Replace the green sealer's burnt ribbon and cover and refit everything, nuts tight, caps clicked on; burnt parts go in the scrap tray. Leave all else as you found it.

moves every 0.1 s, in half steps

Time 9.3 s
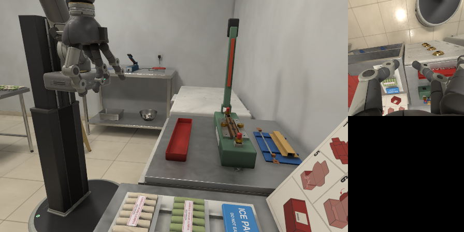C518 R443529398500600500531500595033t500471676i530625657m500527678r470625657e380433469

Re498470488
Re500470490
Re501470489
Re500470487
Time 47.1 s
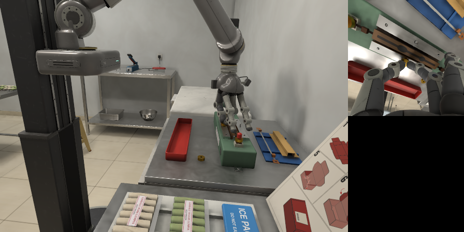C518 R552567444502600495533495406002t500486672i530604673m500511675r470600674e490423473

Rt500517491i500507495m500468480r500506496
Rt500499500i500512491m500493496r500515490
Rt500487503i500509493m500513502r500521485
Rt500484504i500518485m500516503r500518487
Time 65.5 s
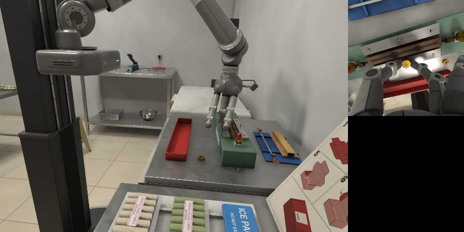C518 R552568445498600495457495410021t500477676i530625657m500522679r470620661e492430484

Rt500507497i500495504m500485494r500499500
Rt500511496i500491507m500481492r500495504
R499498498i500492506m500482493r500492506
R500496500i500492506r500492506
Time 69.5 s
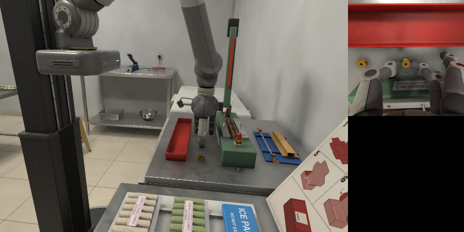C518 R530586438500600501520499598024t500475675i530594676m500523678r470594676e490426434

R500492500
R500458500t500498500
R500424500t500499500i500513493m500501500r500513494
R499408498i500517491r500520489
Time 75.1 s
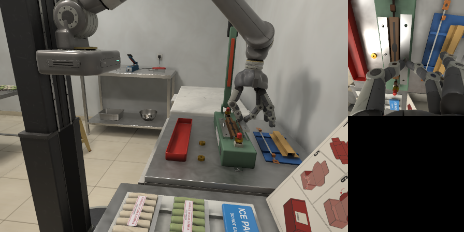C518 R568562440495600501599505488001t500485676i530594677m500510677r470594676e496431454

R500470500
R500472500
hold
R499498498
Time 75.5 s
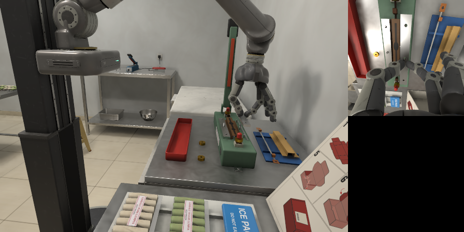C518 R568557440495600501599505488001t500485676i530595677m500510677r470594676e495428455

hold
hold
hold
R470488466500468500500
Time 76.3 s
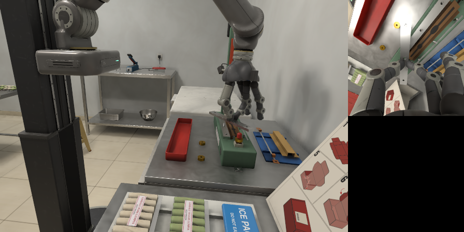C518 R550554419496600497584505553001t500485676i530595677m500510677r470594676e485418441

R415500401501406502500
R415498401499406503500
R418502403498410501500
R432524421500428500500
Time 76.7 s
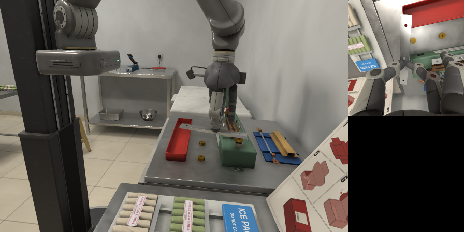C518 R532555397499600495531505595001t500485676i530595677m500510677r470594676e473412425

R451548442501448502500
R474568469499470503500
R493576490
R501578502
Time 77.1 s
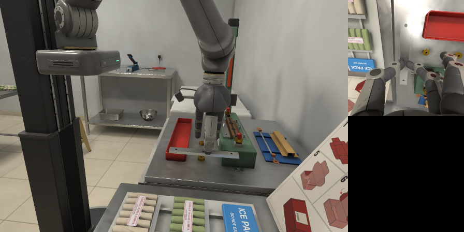C518 R527570391499600495512505599001t500485676i530595677m500510677r470594676e474419415

R501576502
R500560500
R500538500
R499522503
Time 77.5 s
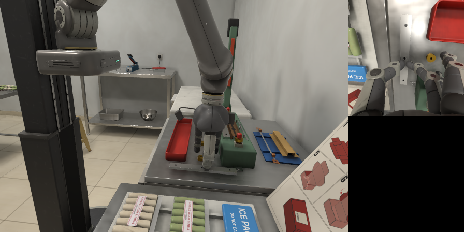C518 R527582391499600495513505599001t500485676i530595677m500510677r470594676e480428413

R498516501m500452464
R500512500t500529484i500507496m500461474r500507497
Rt500512494i500517491m500483491r500519490
R500500500t500498500i500527482m500503500r500524486
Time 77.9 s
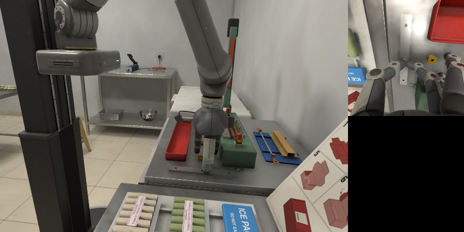C518 R527584391499600495513506599001t500485676i530607670m500510677r470607670e482430413

Rt500496500i500521485m500507501r500519487
Rt500495500i500513490m500508501r500513490
Ri500506495m500506501
R500498500t500498500m500502500
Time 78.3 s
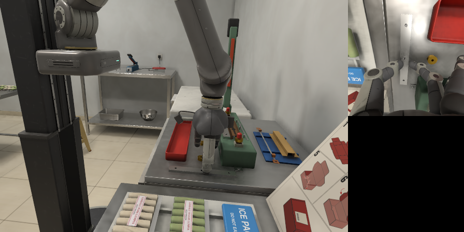C518 R527584391499600495513506599012t500481676i530624657m500517678r470624658e482430412

R500490500
R500476500
R500446500
R499418503
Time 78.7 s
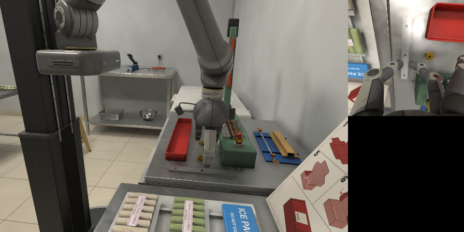C518 R527576391499600494513506599013t500481676i530625657m500517678r470625657e479425414

R501404506502510499500
R503408510500528500500t500498500m500502500
R511434524501558502500
R518464538501588502500
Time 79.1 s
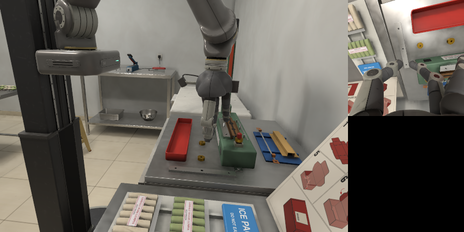C518 R529559395498600495544505590016t500479676i530625657m500518678r470625657e472414421

R520488541500600500500
R518496542500602500500
R516500542501604502500e531506554
R518500542501604502500
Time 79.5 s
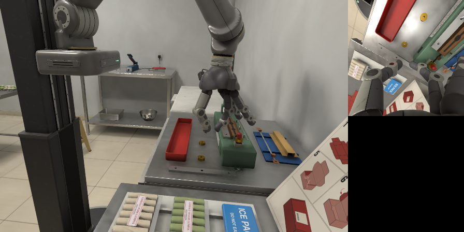C518 R533558405495600499595505531016t500479676i530625657m500519678r470625657e478413432

R519500544500602500500
R516500542500602500500
R515500540500602500500
R517500541500602500500
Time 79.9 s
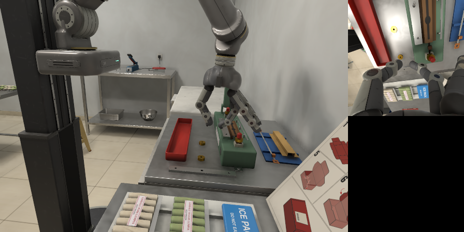C518 R536558413495600502593505463016t500479676i530625657m500519678r470625657e482415443

R516500543500602500500
R516500543500602500500
R516500543499602498500
R516500543499602498500
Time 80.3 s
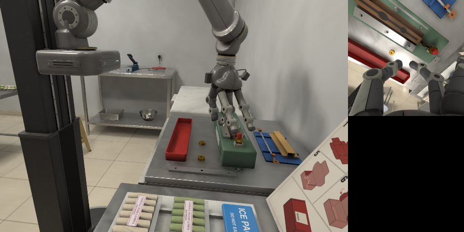C518 R540558424499600505529505404016t500479676i530625657m500519678r470625657e485416455

R516500542500602500500
R516500542500602500500
R516500543500602500500
R516500543500602500500
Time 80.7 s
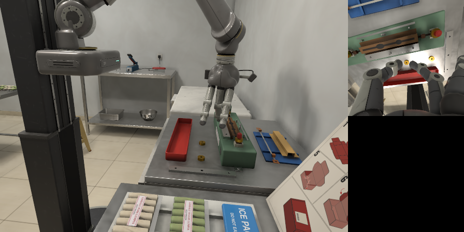C518 R544558432502600505461505408016t500479676i530625657m500519678r470625657e486418469

R516502543500602500500
R516502543500602500500
R516500542500602500500
R517502541499598498500
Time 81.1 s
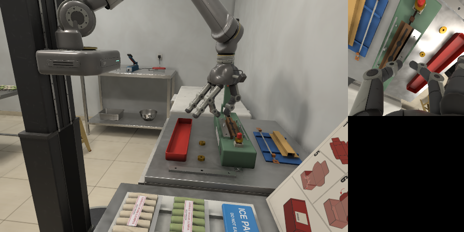C518 R548558443505600502404505473016t500479676i530625657m500519678r470625657e487423486

R514520535499582498500
R510542527500564500500t500502500m500498500
R508538514500536500500t500506498i500498501m500491497r500499501
R503520505500512500500t500501500i500499500m500499500r500500499
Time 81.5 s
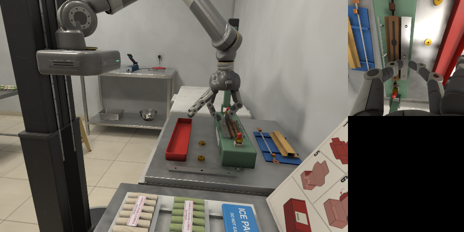C518 R550565448505600499401505513009t500482675i530623658m500514677r470624657e488432497

R499506498t500507497i500499501m500490496r500499501
R499504498t500518492i500497503m500474487r500497503
R500504500t500501500i500501500m500499500r500502498
Rt500504499i500494505m500495499r500498501
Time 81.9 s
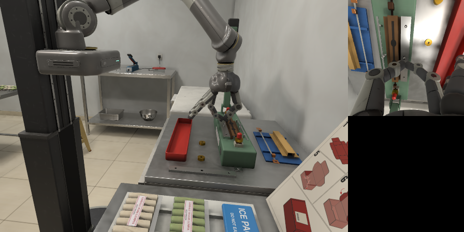C518 R550566448505600499401505513000t500486673i530623658m500508674r470622660e489433497

Rt500495503i500502498m500509505r500503497
hold
hold
hold
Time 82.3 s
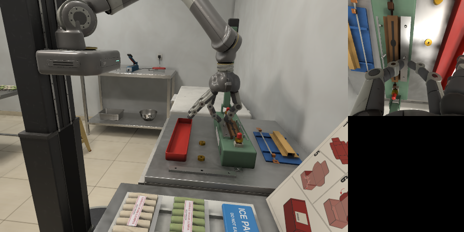C518 R550566448505600499401505512008t500483676i530624657m500514678r470624657e489433497

R500506500
R500512500m500501500
R500516500
R500516500
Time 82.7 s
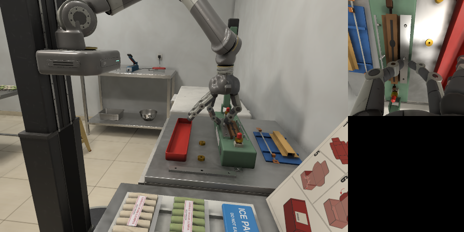C518 R550568448505600499401505512010t500483676i530624657m500515678r470624657e490434497

R500510500
hold
hold
Rt500504500m500495499
Rm500494499
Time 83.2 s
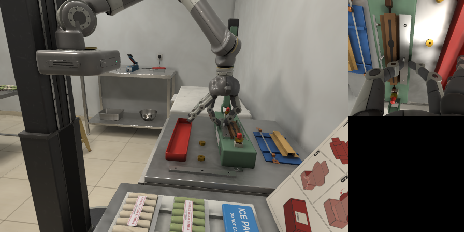C518 R550569448505600499401505512008t500483676i530624657m500515678r470624657e490435497

R502500499t500505500m500495500
Rt500499500m500496500
Rt500501500m500498500
Rt500514494i500497503m500481490r500497503
Rt500527486i500493506m500463476r500493506
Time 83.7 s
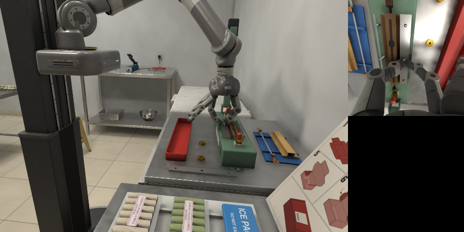C518 R550569448505600499401505512001t500485676i530624657m500509678r470624658e490435497

Rt500537477i500493506m500451462r500493506
Ri500492506r500492506
Ri500492506r500492506
Ri500492506r500492506
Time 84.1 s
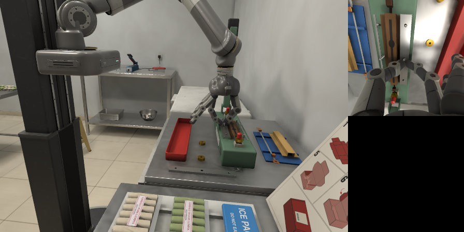C518 R550569448505600499401505512001t500485676i530614665m500509678r470614665e490435497

Ri500492505r500492505
Ri500492505r500492505
R499500498i500492505r500493504
R497496499i500492505r500493504
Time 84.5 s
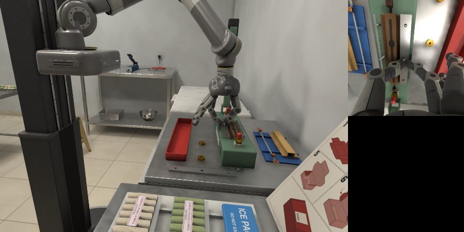C518 R550569448505600499401505512001t500485676i530605672m500509678r470605672e490435497

R499494498t500535479m500453465r500494503
R499492498r500495502
R499490498t500532481m500457469r500496502
R499488498t500535479m500453465r500496502
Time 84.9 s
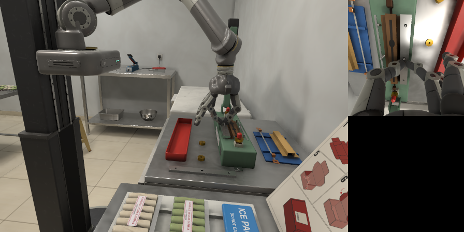C518 R550568448505600500401505512001t500485676i530599675m500509678r470598675e490434497

R500488500t500531482i500499500m500458471r500495502
R500488500t500529484m500461474
R500488500i500499500
R500488500t500524488i500496502m500468481r500496501
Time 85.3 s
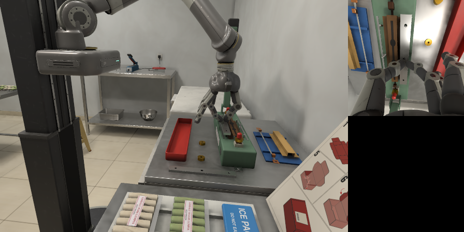C518 R550565448505600499401505512001t500485676i530598675m500509678r470593677e489433497

R500486500t500518492i500495502m500476487r500497501
R500480500i500497501r500501500
R500474500t500520490m500473485
R500470500t500524488m500468481r500503499
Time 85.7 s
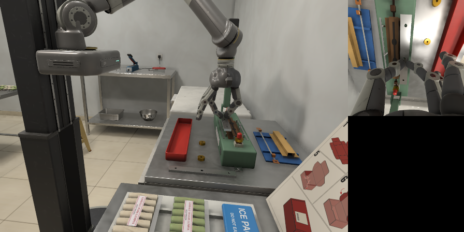C518 R550561448505600499401505512001t500485676i530593677m500509678r470592677e487430497

R500472500t500527485m500463476
R500482500t500530483m500459472
Rt500534480m500455467
Rt500537477m500451462
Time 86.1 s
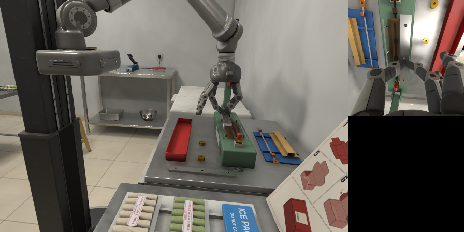C518 R550557448505600499401505512001t500485676i530594677m500509678r470594677e485428498

hold
hold
R461488516500472500500
R422478533500440500500
R397482544500424500500
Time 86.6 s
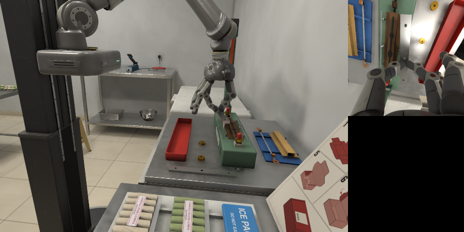C518 R542555451505600501401505490001t500485676i530594677m500509678r470594677e480420496

R390494550500416500500
R402500562501410502500
R420500575499408503500
R463500595498414501500
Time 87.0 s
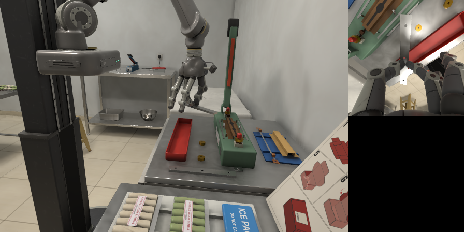C518 R521554465504600503429505430001t500485676i530594677m500509678r470594677e466406490

R506500613501424502500
R530500620501430502500
R537502619501434502500
R536500617501436502500
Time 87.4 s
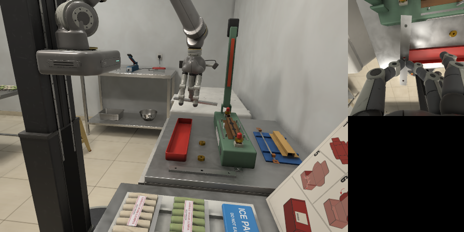C518 R525554490501600505478505403001t500485676i530594677m500509678r470594677e464407497

R535506611500440500500
R526532582502456499500
R514558547502474499500
R507570517502490499500
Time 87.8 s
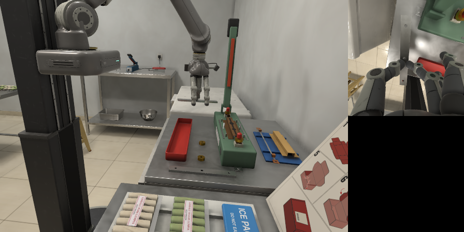C518 R530561509499600504513504401001t500485676i530594677m500509678r470594677e469415504

R503574501502498499500
R499574498
R498570496e536544508
R501552497
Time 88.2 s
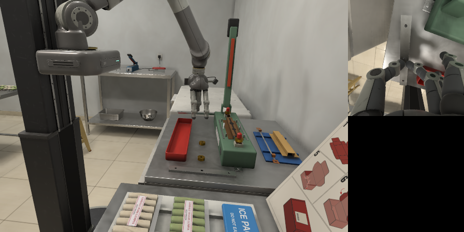C518 R530578510499600505514505401001t500485676i530594677m500509678r470594677e478425506

R501534497
R499522498
R497518499t500536478i500501499m500452463r500501499
R499510498t500528484i500509496m500462474r500508496
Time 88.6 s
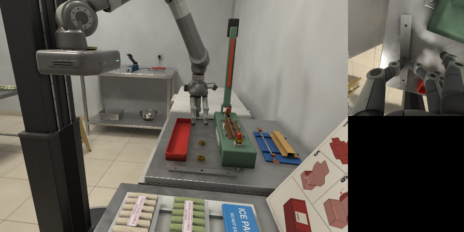C518 R530584509499600505514505401001t500485676i530594677m500509678r470594676e481429506

R499506498t500511495i500517491m500486492r500517491
Rt500498499i500526484m500505500r500523487
Rt500496500i500521485m500508501r500521485
Rt500495500m500508501r500514489
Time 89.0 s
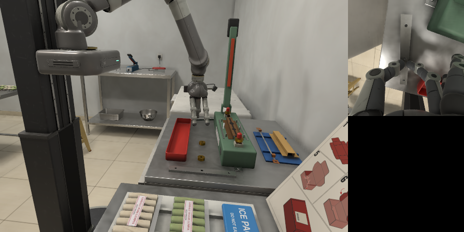C518 R530585509499600505514505401005t500484675i530620662m500512677r470617663e481430506

Ri500505496m500505501
R500498500i500505496m500501500
R500488500
R500472500
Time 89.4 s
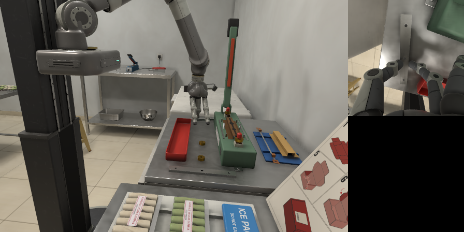C518 R530584509499600505514505401013t500481676i530624658m500517678r470624657e481429506

R500440500t500501500
R500412500i500502498
R501398497500502500500
R504404486500510500500t500499500m500501500
